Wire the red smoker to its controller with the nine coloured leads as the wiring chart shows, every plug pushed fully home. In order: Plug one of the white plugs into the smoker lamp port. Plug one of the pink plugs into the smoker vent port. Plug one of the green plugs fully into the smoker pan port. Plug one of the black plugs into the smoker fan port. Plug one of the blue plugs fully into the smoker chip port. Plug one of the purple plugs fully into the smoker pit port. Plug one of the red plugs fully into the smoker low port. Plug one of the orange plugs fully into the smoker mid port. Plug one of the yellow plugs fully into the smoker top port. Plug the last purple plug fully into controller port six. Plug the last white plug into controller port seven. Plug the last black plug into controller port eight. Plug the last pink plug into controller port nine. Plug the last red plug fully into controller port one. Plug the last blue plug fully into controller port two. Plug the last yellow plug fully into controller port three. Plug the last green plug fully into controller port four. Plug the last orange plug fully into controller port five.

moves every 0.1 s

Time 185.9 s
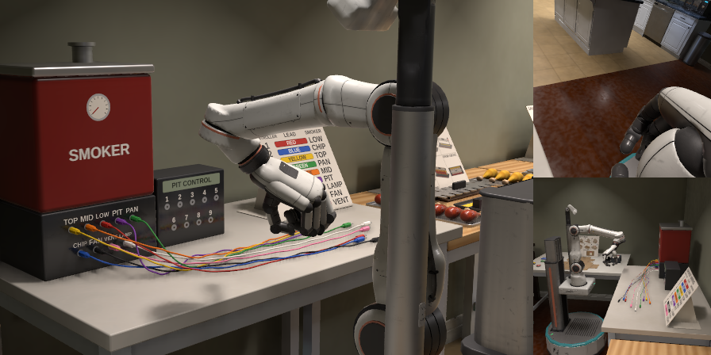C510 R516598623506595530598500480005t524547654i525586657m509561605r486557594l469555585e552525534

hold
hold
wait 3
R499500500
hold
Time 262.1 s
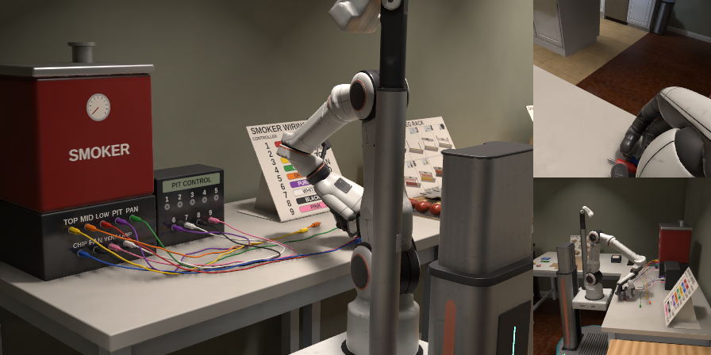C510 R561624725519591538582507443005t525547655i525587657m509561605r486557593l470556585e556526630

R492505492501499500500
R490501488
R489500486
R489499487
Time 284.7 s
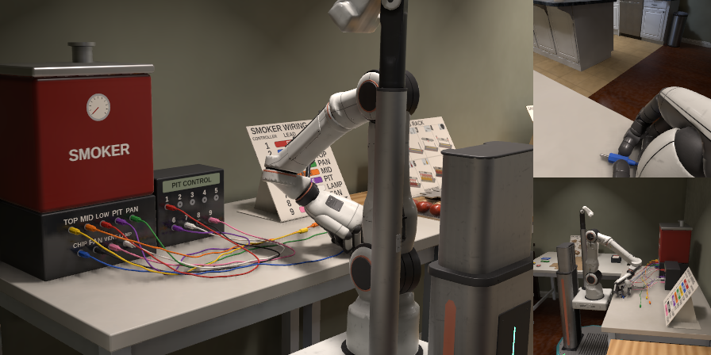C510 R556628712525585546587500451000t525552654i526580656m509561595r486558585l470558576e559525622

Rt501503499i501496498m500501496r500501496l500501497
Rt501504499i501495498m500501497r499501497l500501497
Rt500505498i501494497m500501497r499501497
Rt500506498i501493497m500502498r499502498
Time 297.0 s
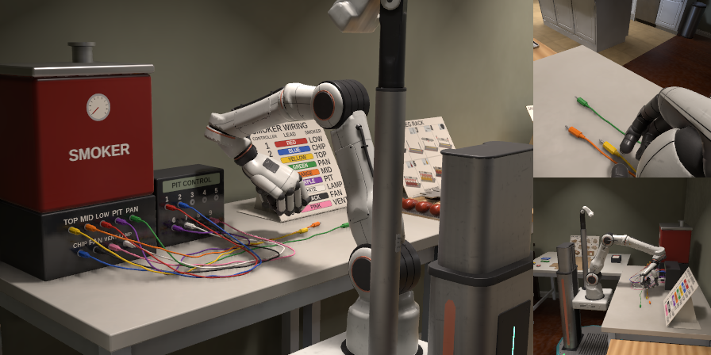C510 R514613741513589543589508456005t524547655i525587657m509562605r486557594l470556584e537532647

R520526504501507498500
R512519498
R507512497500500500500
R503505498
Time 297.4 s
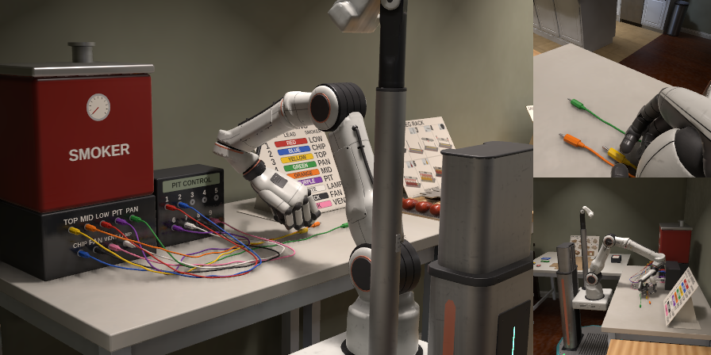C510 R521622742518589542586506450005t524547655i525587657m509562605r486557594l470556584e537533650

hold
hold
R502500499500501500500
R503501499
R504502499500502500500
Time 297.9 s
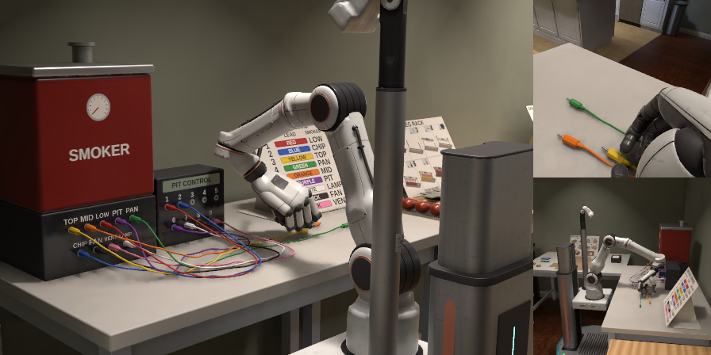C510 R521623741518589542586506450005t524547655i525587657m509562605r486557594l470556584e537534650

R506504499500503500500
R507506499500504500500
R508508499500504500500
R506507499
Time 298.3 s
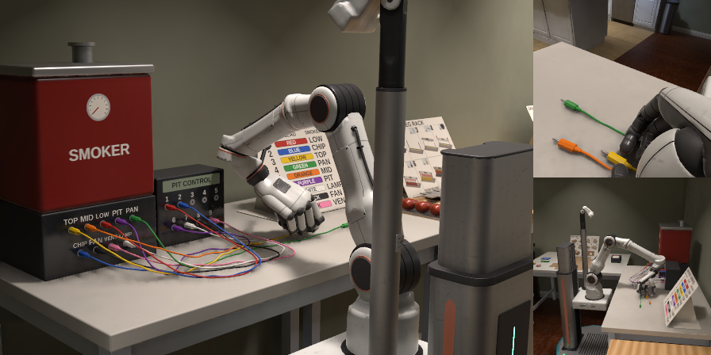C510 R524626741521589541583506445005t524547655i525587657m509562605r486557594l470556584e537534652

R504506500
R502503499
R502502499
hold
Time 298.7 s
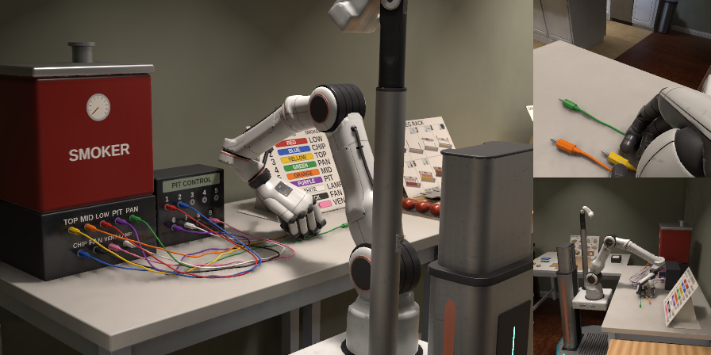C510 R525628741521589541583506445005t525547654i525586657m509562605r486557594l470556584e537534652

hold
hold
Rt500505500i501495500
hold
R501501500i501495500
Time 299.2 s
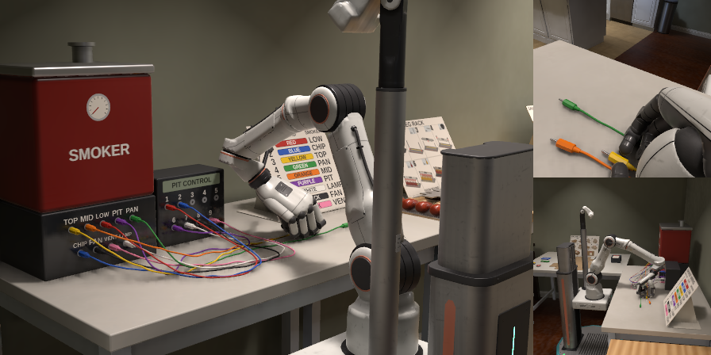C510 R525628741521589541583506445001t525549654i526583657m509562605r486557594l470556584e537534652

R501500499t499498500i500495500
Ri500495500
Rt500501500i500498499
Rt500506499i501495497m500500497r500501497l500500498
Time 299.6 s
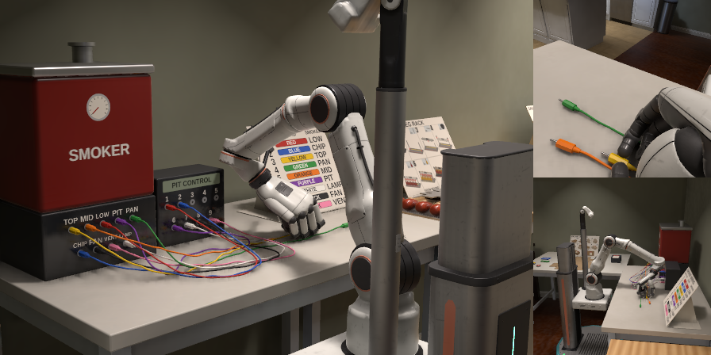C510 R525628741521589541583506445000t525549654i526579657m509562605r486557594l470556584e537534652

Rt500510497i501493495m500500495r500500496l501500496
Rt500507498i501494497r500500496
Rm500500495r500500496l501501496
Rt500507497m500500496r500500496l501501497
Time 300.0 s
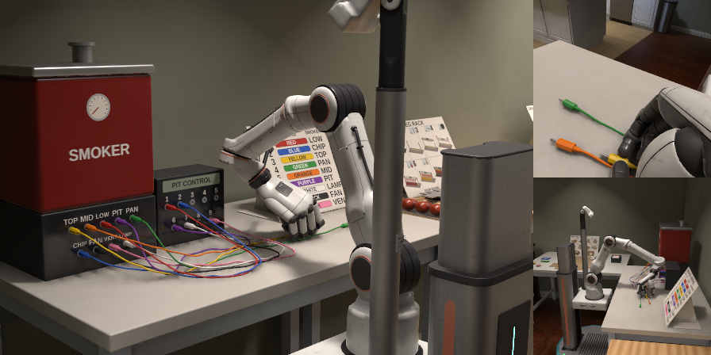C510 R525628741521589541583506445000t525551654i526578656m509562600r486557589l470556580e537534652

Ri501494497m500500496r500500496l500501497
Rt500508497i501493497m500500496r500501496l500501497
Rm500500496r499501496l500501497
R501498499m500500496r499501496l500501497
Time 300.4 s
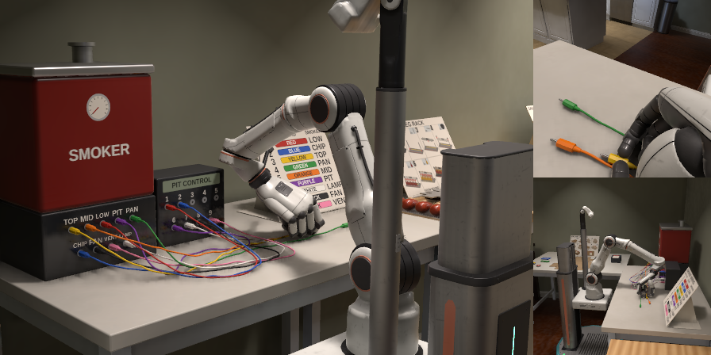C510 R525628741521589541583506445000t525551654i526578656m509562594r486558584l470558576e537534652

R501495499t500509497i501492496m500501496r499501497l500501497
R500489499t500508497i501493497m500501497
R499481499t501505498i501495498m500501497r500502498l500501498
R495473498500499500500t501504498i501496498m500501499r500502499l500501500
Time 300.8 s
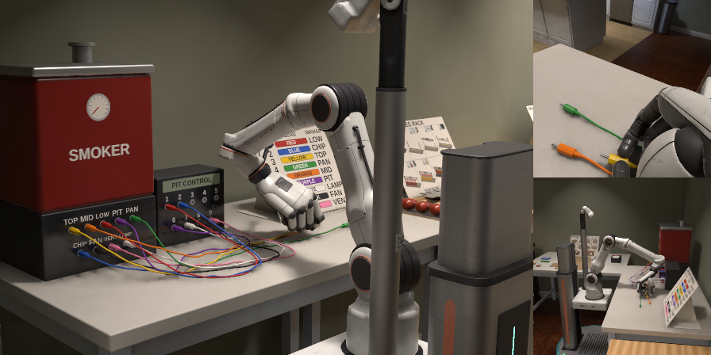C510 R525623741521589541583506445000t524552655i526578657m509563590r486559581l469559573e538533650

R491466494500497500500m500501500
R485465490501492501500t501505498i501495497r500502500
R477471484501486503500t501506498i501494497
R471479479501481503500t501507497i501493496r499501499l501500499
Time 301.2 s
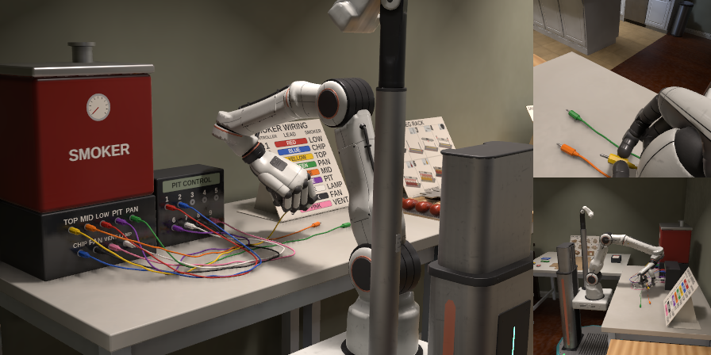C510 R517609737513589543589508456000t524551655i526578657m509564590r486561580l469560573e541530642

R468486476502478504500t501508496m500500499
R468492476502477505500t501509496i502492496
R468493477501477505500
R468493477500477505500
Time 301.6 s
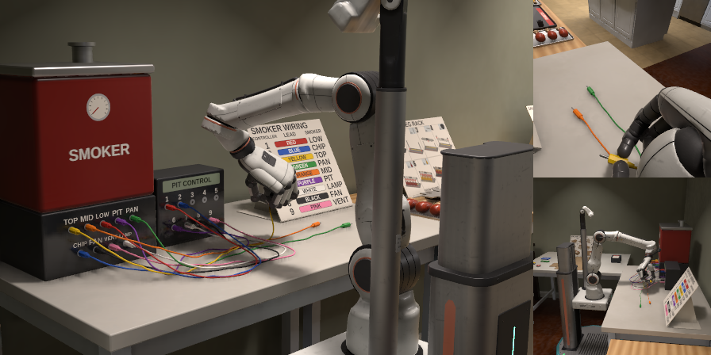C510 R501605727492588547598515489000t524552655i527578657m509564589r485561580l469560572e549526630

R469493478500476505500
R468493478501476505500
R468493478501476505500
R468493478500476505500
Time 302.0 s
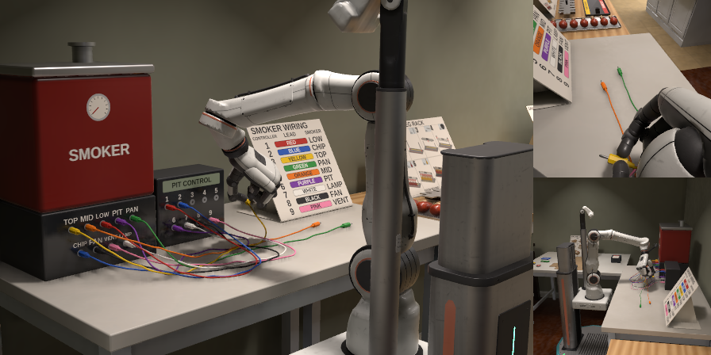C510 R486602717471586542595520525000t524552655i527578657m509564589r485561580l469560572e558525621

R467493478500475506500
R468494481500477506500
R471496485500479505500
R474502491500483504500
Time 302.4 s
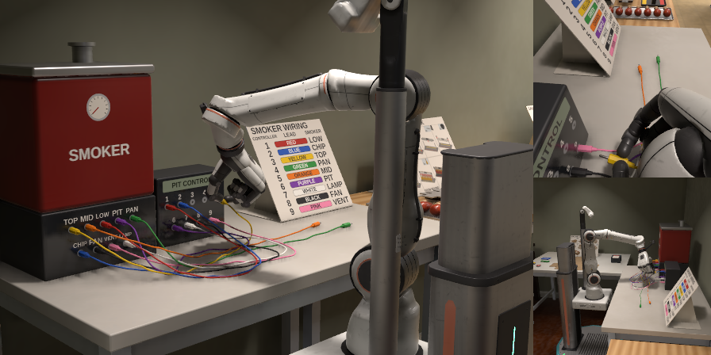C510 R471600708453583529579526555000t524552655i527578657m509564589r485561580l469560572e565525617

R480509501500491503500
R486511507500496502500
R492509508
R498504505
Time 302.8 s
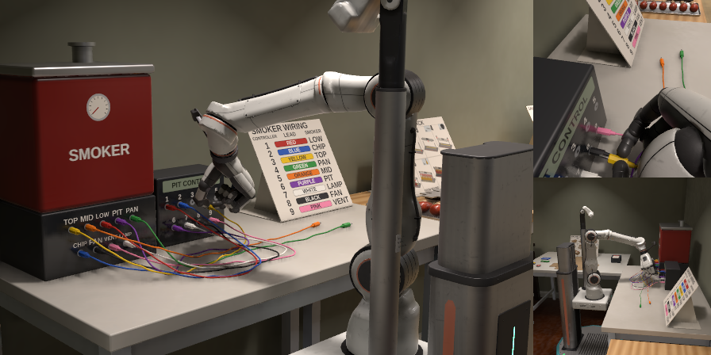C510 R463604709449582525573527562000t524552655i527578657m509564589r485561580l469560572e562525619

R500501502t501507497i500493496
Ri500494497
Rt501504498i500496498
Rm500500501l500499501
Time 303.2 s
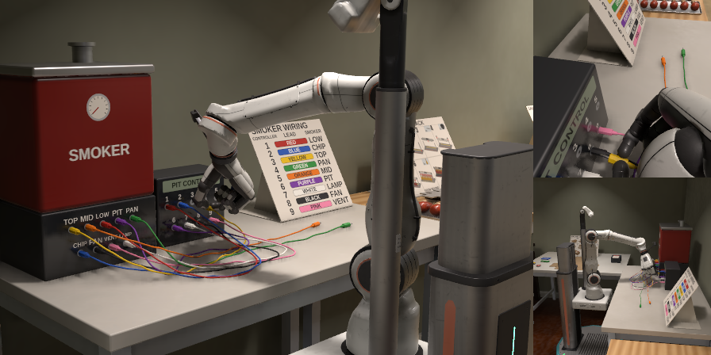C510 R463604710448582525573528562000t524552655i526578657m509564589r485561580l469560572e561525619

Rm500500502r500500501
R500499502499499499500
R498498503498498498500
R496497505497497497500
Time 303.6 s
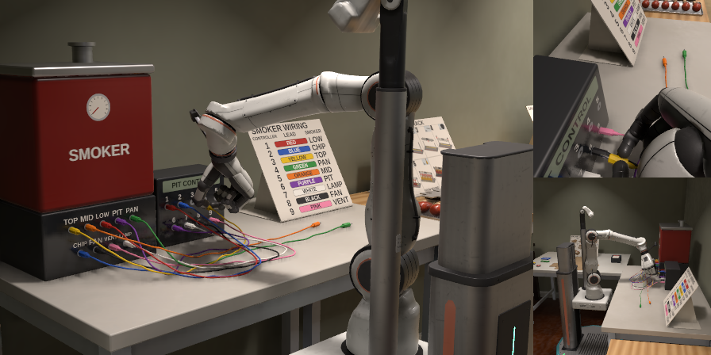C510 R463604710449583523573528563000t524551655i526578657m509564591r485561581l468559573e560525620

R494497507496497496500
R493497508495496496500
R493498508497497497500
R495498507l501500501
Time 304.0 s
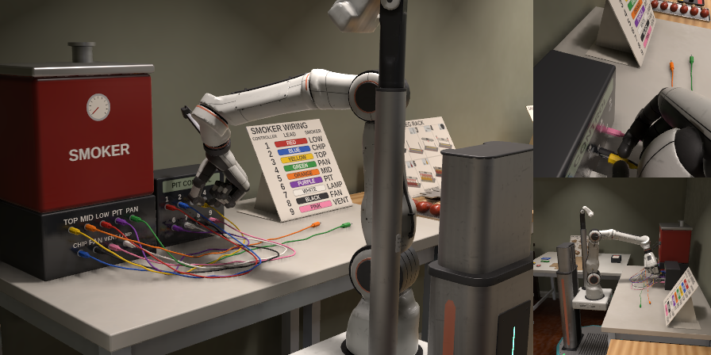C510 R460603713453587515571527565000t524551655i526578657m509564591r485561581l468559573e554525623

R495499505500499500500
R496498504
R498499503500500500500
R499500503
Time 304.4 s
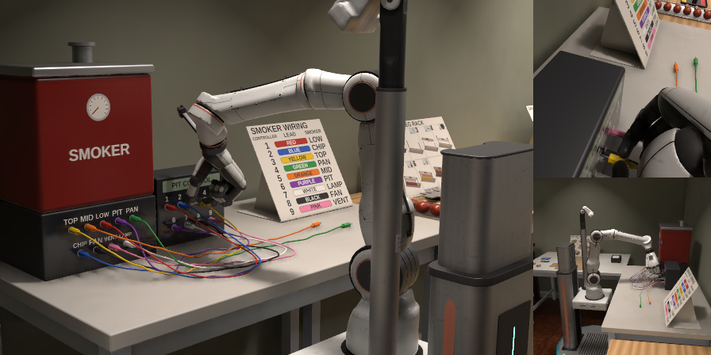C510 R458603715453587514571527565000t524551655i526578657m509564591r485561581l469559574e552526625

R499499502
R500499501
hold
hold
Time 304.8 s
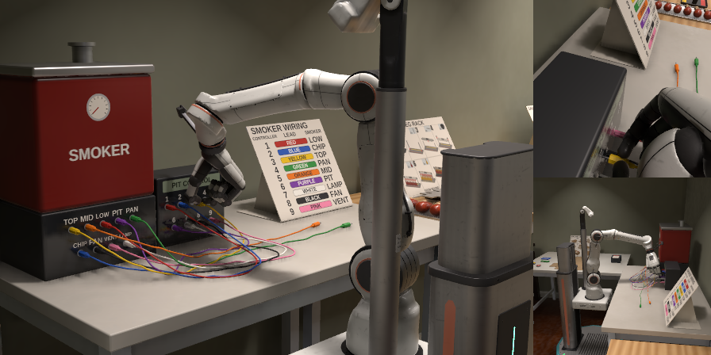C510 R457603716453587515571527565000t524551655i526578657m509564591r485561581l469559574e552526625

R499499501t501506497i501494497l501500500
R499500502m500500499r500500499l501500499
R498500503t501507497i501493496
R498500503t502509496i502492495
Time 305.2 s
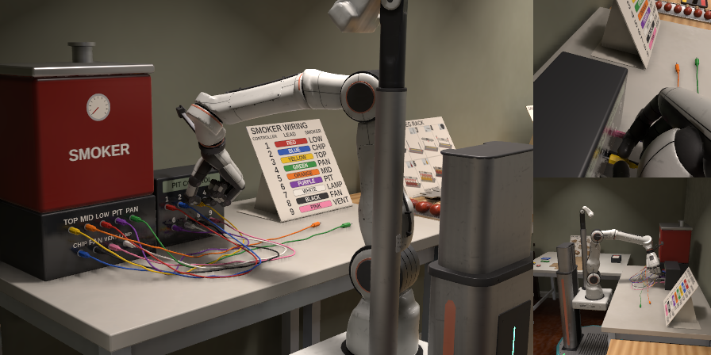C510 R457603716453587515571527565000t523551654i526578657m509564590r486561580l469559573e551526626

R498500503t503510496i502491495r500501499l500501499
R498500503t503511495i502489494
Rt503513494i502488493
Rt503514494i502487493m500500499
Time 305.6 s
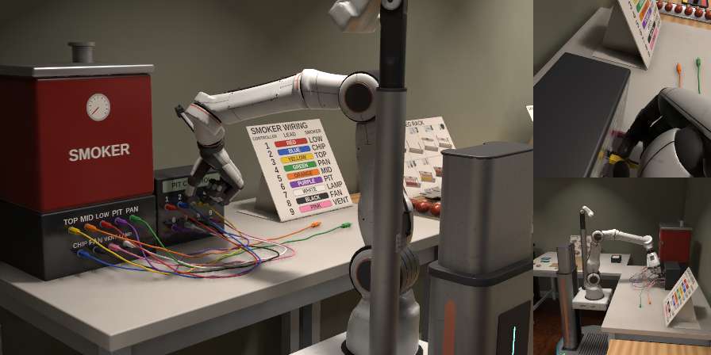C510 R456603717453587515571527565000t523552654i526578657m509564590r486561580l468560572e550526626

hold
hold
R500500501t502507497i502493496
R501500500t500499500i500499500m500500501
Ri500501500
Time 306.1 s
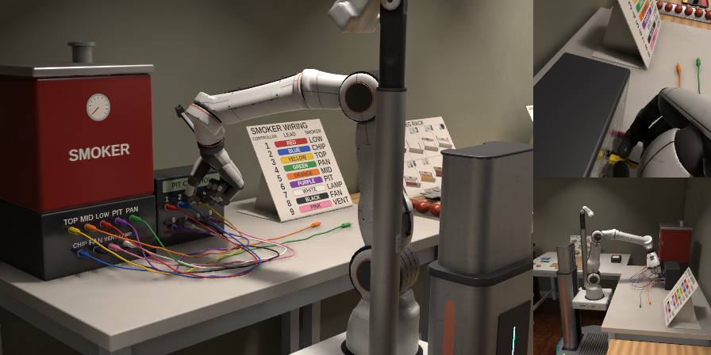C510 R456603717453587515571527565000t523551655i526578657m509564589r486561580l468560572e551526626

R502500499t500498500i500502500
R504501496t500497500i500503500
R506502493t500497500i499503500
R506503493t500497500
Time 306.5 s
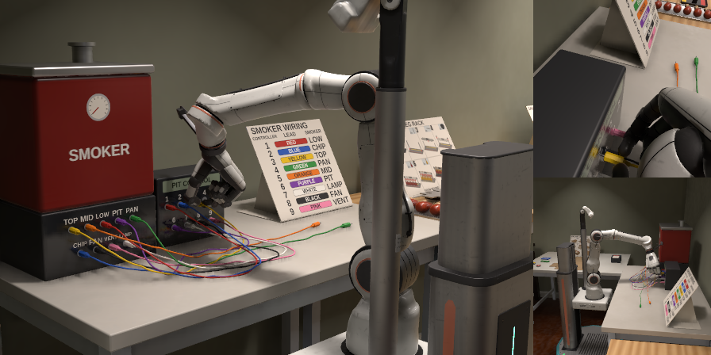C510 R458603715453587515571527565003t523548655i526582657m509564590r486561580l468560572e552526625

R504503493t500499500i499503500m500499504r500499502l500499502
R502503495t501502500i500502499m500499508r500500505l501497507
Rt501502500m500500508r500498506l501498505
Rm500500504r500495506l501498507
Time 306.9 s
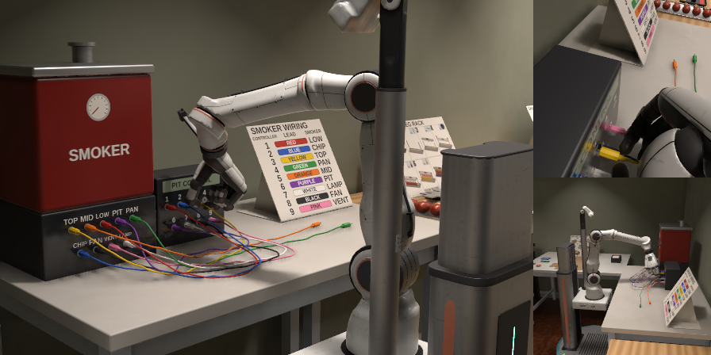C510 R458605713453587515571527565003t524549655i525584657m509563598r486560585l469557578e553525624

Rm500500503r500497506l501499506
Rt500503500i500497500m499499508r500499508l501499506
Rt500505500i500495500
Rr500500503
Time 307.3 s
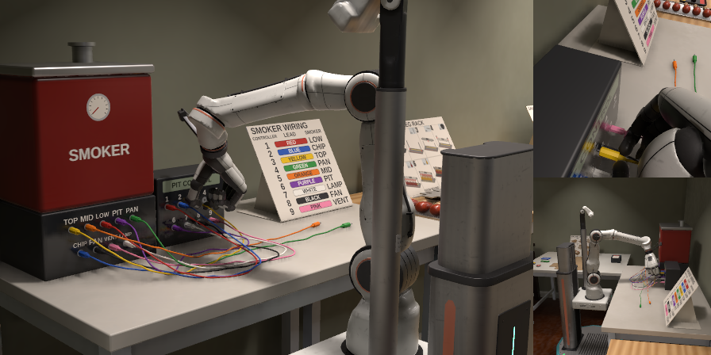C510 R458605713453587515571527565000t524553655i526581657m509561605r486557594l470556584e553525624

Rt500504500i501495500
Rt500499500i501495500
Rt500499499i500499499
Rt501508496i501492495m500500498r500500498l501500498
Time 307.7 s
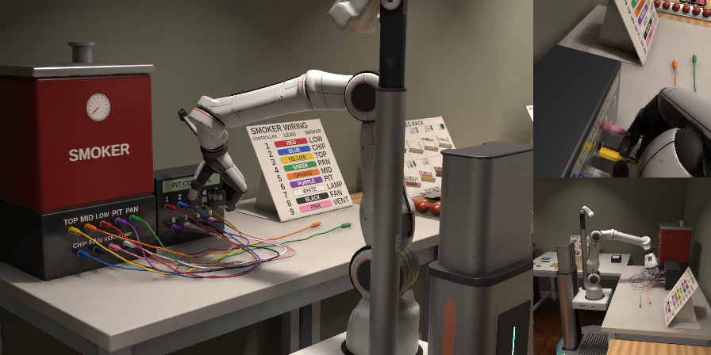C510 R459605713453587515571527565000t524552655i526579657m509562605r486557594l470556584e553525624

R501499500t503518491i503485490m500500495r500500496l501500496
Rt503523488i504479487r500500496
Rt503520489i504481488m500500495r500500496l501501496
Rt502515492i502485491m500500496r500500496l501501496
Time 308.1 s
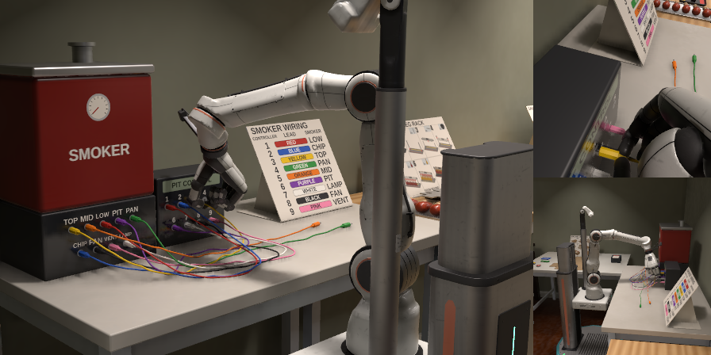C510 R459605713453587515571527565000t524556653i527577655m509562599r486557588l470556580e553525624

Rt502513494i502487493m500500496r500501496
Rt502509496i502490496m500500496r500501496l500501497
Rt501511495i501489494m500500496r500501496l500501497
R499500500t502514493i502486492m500500496r499501496l500501497
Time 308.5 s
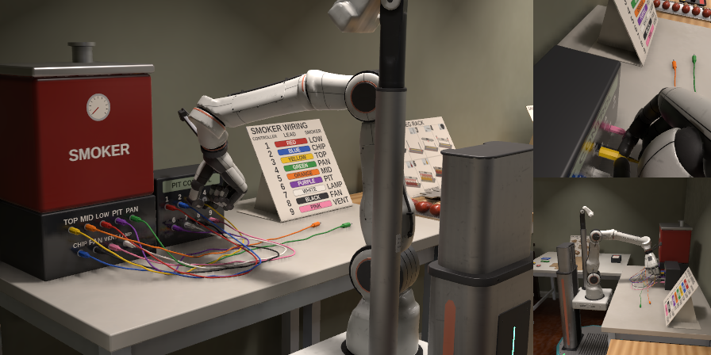C510 R459604713453587515571527565000t524556654i526578656m509562594r486558583l470558575e553525624

R497500501m500500496r499501496l500501497
R497500502t502511495i502489494m500501496l500501497
R496499503t503513494i503487493r500502498l500501498
R495499503t503515492i503485491m500502498
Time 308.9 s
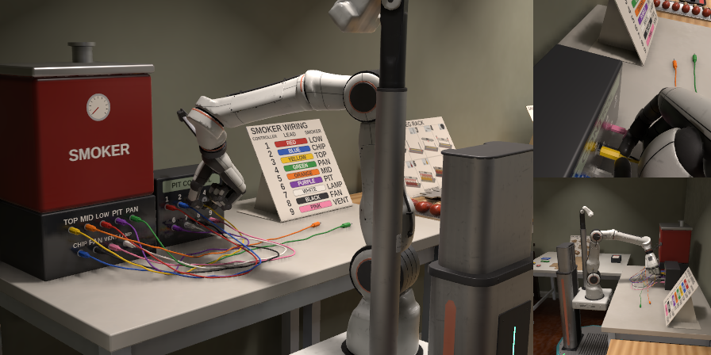C510 R458605713453587515571527565000t524556654i527578656m509563589r486559580l469559572e552526625

R495499504t503517491i503482490r500502499
R495499505t503519490i503480489r499502499
R495500505t504521488i504479487
R496500504
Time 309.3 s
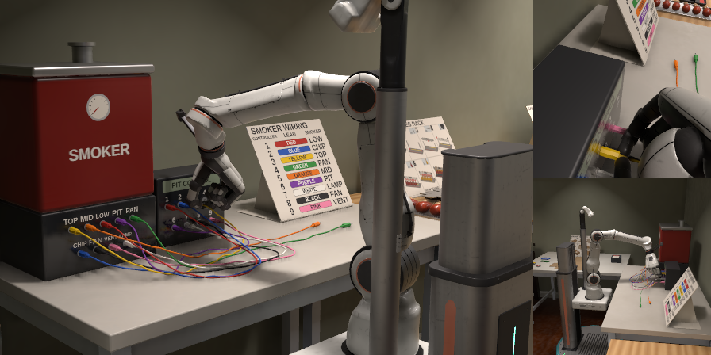C510 R457605714453587515571527564000t524557653i527578656m509564589r485561579l469559572e551526625

R495499503
hold
R496499503
hold
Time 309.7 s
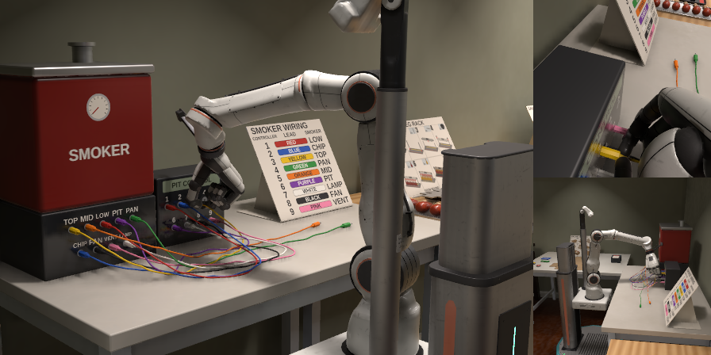C510 R457605714453587515571527564000t523557653i527578656m509564589r485561579l469559572e551526625

hold
R498499501t504518490i504481489m500500502r500500501l500500501
R500499499t502507496i501492495m500498507r500500504l500500504
Rt501495500i499504500m500497509r500497510l501497509
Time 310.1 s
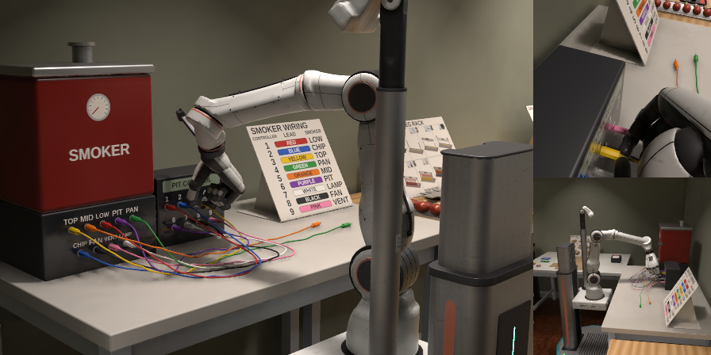C510 R457605714453587515571527565000t524556653i526578656m509562593r485561582l468559575e552526625

R500499499t501491501i499508501m500499508r500497512l502496510
R503496499t501490502i499509502m500500505l501498504
R507491497t500494502i499507501m500500503r500498504l500500502
R513484493i500502500m500500503r500499502l500500502
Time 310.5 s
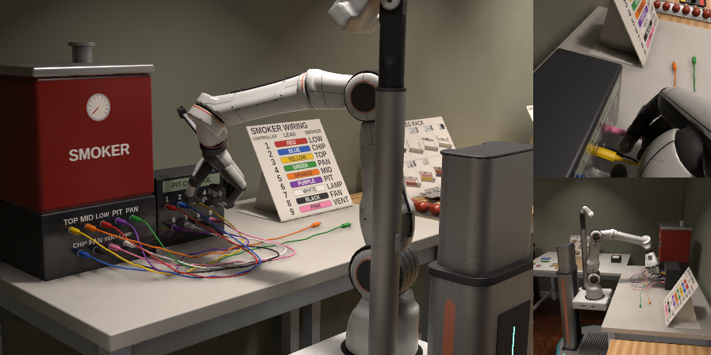C510 R459602713453587515571527565007t525546655i525588657m509561600r486557593l469556582e553525624

R519479489500501500500i500499500m500500503
R529481485500503499500t500501500m500500503
R538486485500507498500m500500503l501500501
R542496501501515497500m500500503
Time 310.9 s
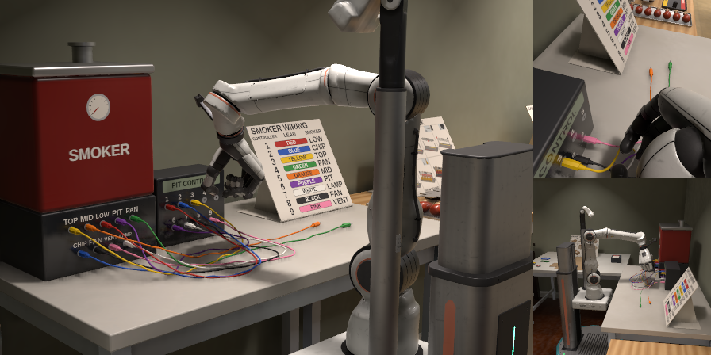C510 R473595708455587519576526559005t525547655i525587657m509561604r486557594l470556584e564525617

R543505519501521495500
R541511528501524494500
R542511531502526494500m500501501
R542511531502526494500
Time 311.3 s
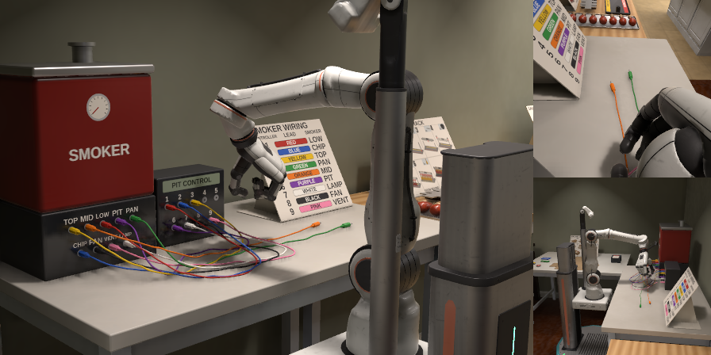C510 R492599720471589534594519529005t525547655i525587657m509562605r486557594l470556584e560525619

R541510531502525494500
R542511531502525494500
R541511531502526494500
R541511531502526494500
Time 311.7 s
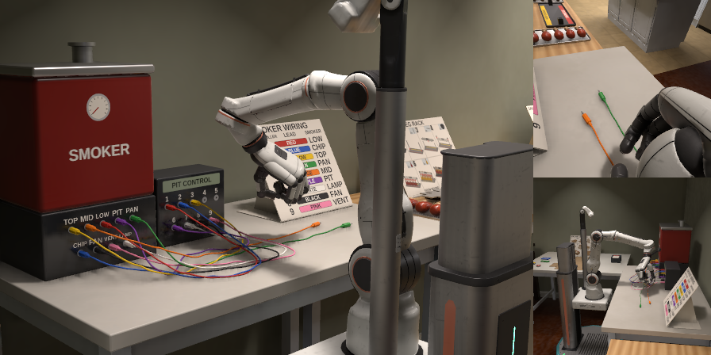C510 R511604733492590543599512492005t525547655i525587657m509562606r486557594l470556584e552526628

R541511531503525493500
R542511532503525493500
R541511532502525494500
R542511533502525494500
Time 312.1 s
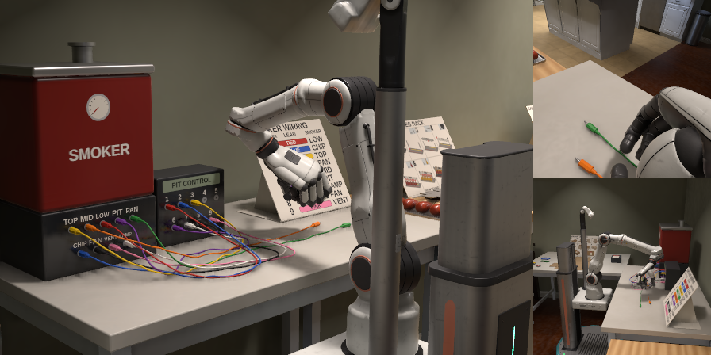C510 R530608747516589543590504457005t525547655i525587657m509562606r486557594l470556584e543530644

R542512532503525494500
R540516528503523495500
R539520523502520495500
R531523512502513496500
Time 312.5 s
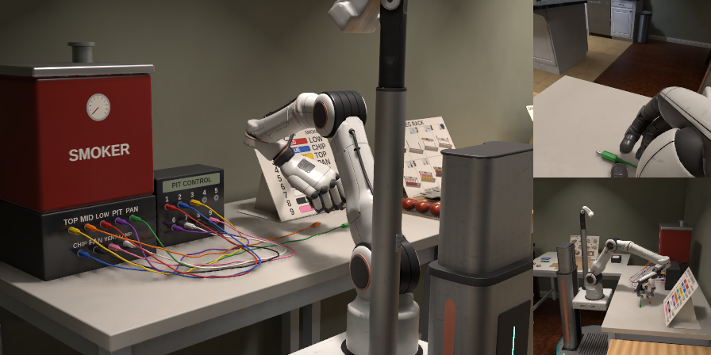C510 R548615758536586536571500430005t525547655i525587657m509562606r486557594l470556584e540539663

R522524501502506498500
R513519495
R507511495
R502504497
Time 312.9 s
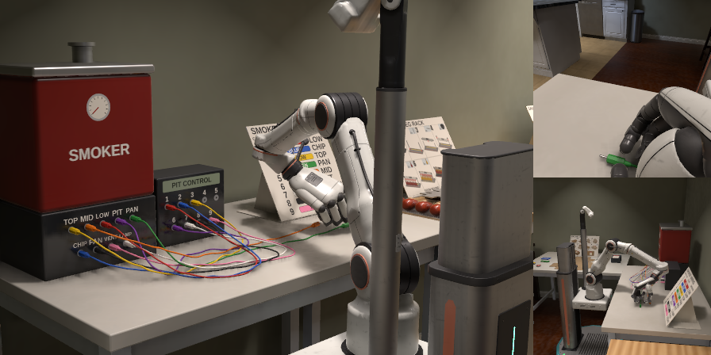C510 R553623757538585536569500428005t525547655i525587657m509562606r486557594l470556584e541540665

R501500499
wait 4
R500499498
hold
R500499499
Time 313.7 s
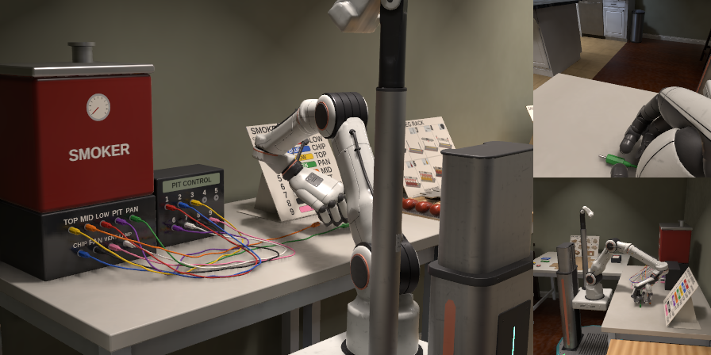C510 R553623757538585536570500428005t525547655i525587657m509562606r486557594l470556584e541540664

hold
hold
R502501499
R504503498
R506506498
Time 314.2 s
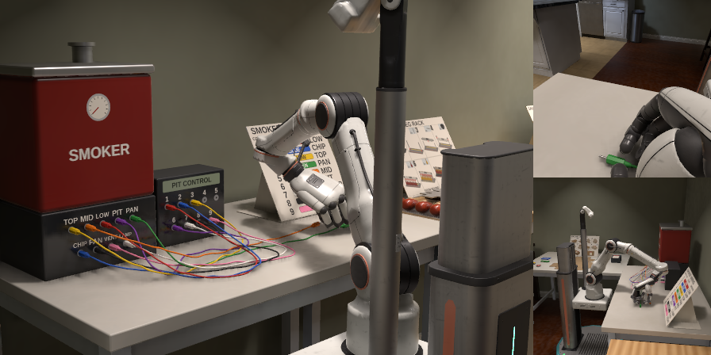C510 R554624757538585536569500428005t525547655i525587657m509562606r486557594l470556584e541540665

R507508498500501500500
R506508498
R504507499
R502505499
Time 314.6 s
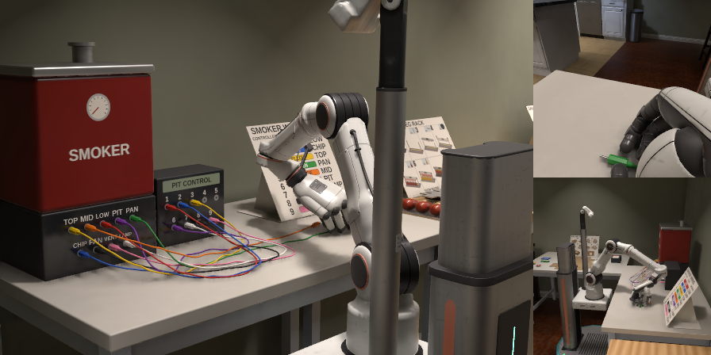C510 R556628756538585536569500427005t525548655i525586657m509562606r486557594l470556584e541540665

R502503499
R501503499t499500500
hold
hold
R501502499t499504500i500495500
